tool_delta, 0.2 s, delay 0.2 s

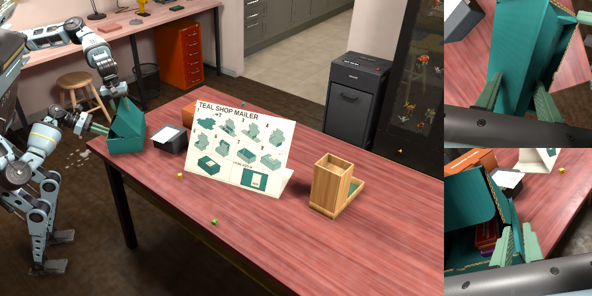R -534 877 1381, 88 48 6, 6 1 -100, 16. L -484 837 1503, 13 99 2, -99 13 -11, 46. Base. Camera 1006, -2 58 82, 100 3 0

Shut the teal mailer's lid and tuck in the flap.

R510527500500480499500 L500500500500500500499 B500500500
